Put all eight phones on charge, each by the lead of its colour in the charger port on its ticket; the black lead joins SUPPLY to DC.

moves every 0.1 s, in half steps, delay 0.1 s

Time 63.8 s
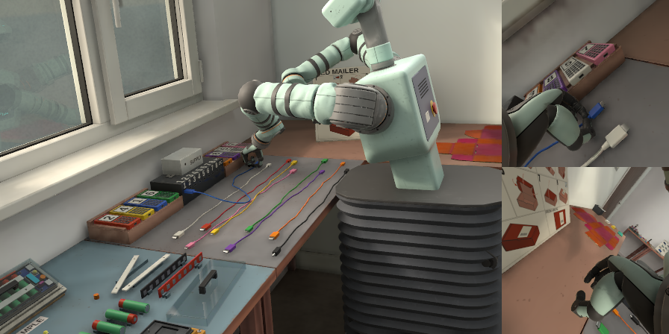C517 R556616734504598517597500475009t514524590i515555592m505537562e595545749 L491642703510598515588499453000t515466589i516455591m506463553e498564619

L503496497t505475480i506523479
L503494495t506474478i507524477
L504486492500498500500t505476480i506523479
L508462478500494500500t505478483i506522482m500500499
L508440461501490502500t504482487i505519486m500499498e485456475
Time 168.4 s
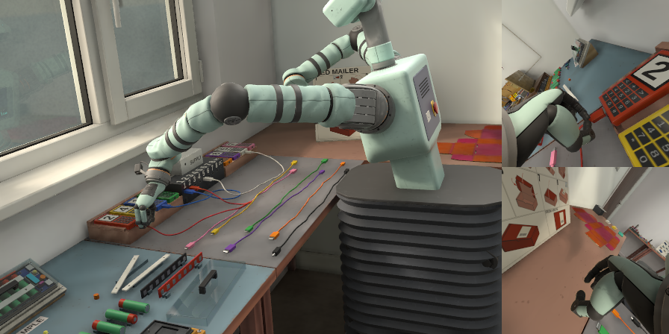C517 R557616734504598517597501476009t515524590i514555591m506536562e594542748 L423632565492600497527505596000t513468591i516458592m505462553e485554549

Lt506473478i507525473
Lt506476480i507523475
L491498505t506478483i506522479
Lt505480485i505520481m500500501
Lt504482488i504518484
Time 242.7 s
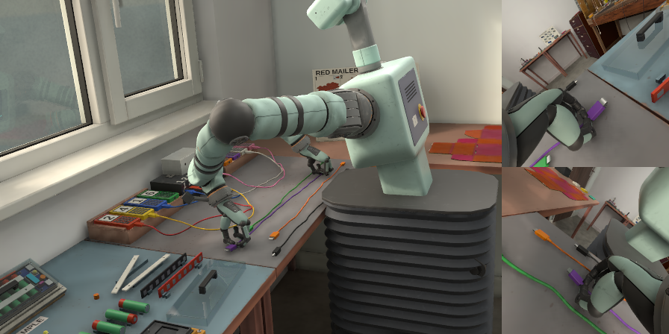C517 R545642669507598516588501452000t515534589i516546590m506537555e561599729 L479642548490598485412498547000t515467589i516454590m506464554e487556515

Rt505525479i506477479m500501498 Lt505474478m500499499
Li506524478
Rt505525479i506476479
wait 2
R503500501
L500498500
R500496500t505526477i506476477 L502496499
R500488500500498500500 L503488501500502500500
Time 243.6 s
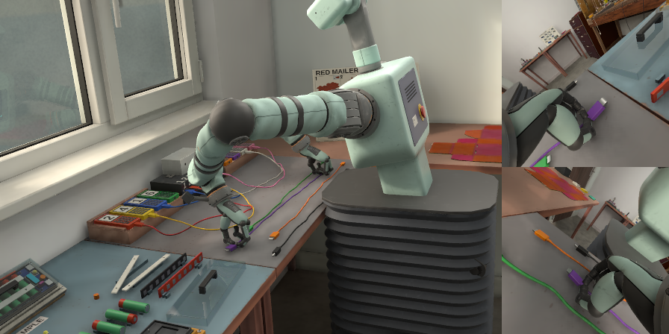C517 R545642669507598516588501452000t515534589i516546591m506538553e561599729 L479642548490598485412498547000t515466590i516454591m506462553e487556515

R501464496500488500500t505525478i506476478 L504462507500512500500
R498440494500480500500t504522482i505478482m500501498e466470493 L508438516500520500500t504476480i506523480
R492438509500472500500t503519486i504481486 L506440538500526500500t503479484i505521484m500499499
R488450527498466501500t503516489i504483489 L506452561499532498500t503480485i505520485
R486470547498464501500 L502472582501534497500t504477481i506522481e453492568
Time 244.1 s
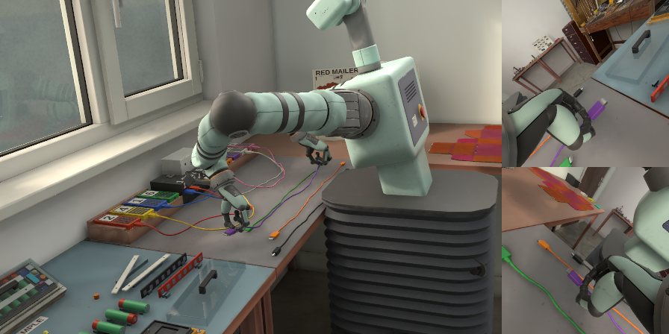C517 R544632669505598517594501465000t515535590i516546591m506538552e555592729 L480632553488598487419498559000t515466590i516455591m506462552e488552516

R484486560498466501500t502514491i503485491 L502488594501532497500t504479484i505520484
R484492565500466500500t503516489i504484489m500500501 L501494597500532500500t504477481i506522481
R484492565500464500500t503519486i504482486 L501496597502532499500t505475478i507524478m500501501
R485492562500464500500t504522484i505480483 L501496597501532497500t505473475i507526475
R485492562500464500500t505524481i506478480 L502494594501532497500
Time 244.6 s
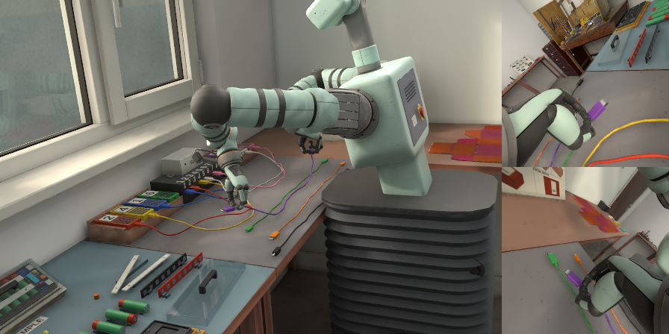C517 R539627685499599516600501499000t515534591i516545592m506538552e556573734 L480628578486599491442499581000t515466590i516455592m506462552e475552539

R483492563498464501500t505526478i506476477 L500494595502532499500
R483490563498464501500t506528475i507474474 L500496595502532499500i507526474
R483490563499464498500 L500496595502532499500
R483492563499464498500i507474473 L500496595502532499500
R483492563500464500500t506527474 L500496593502534499500
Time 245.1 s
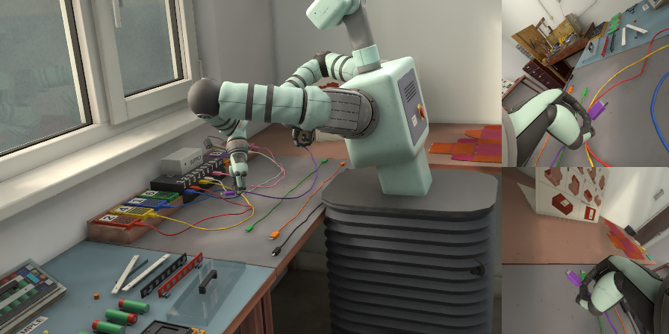C517 R534626703495599513594501533000t515535591i516546593m506538552e561559736 L480628605486599495469500595000t515465590i516455592m506463553e471552567

R484492560500464500500 L500494593501534497500
R483490561500464500500 L500494593501532497500
R483490563500464500500 L500496593502532499500
R483492563500464500500 L498496594502532499500
R483492561500464500500 L498494594502532499500
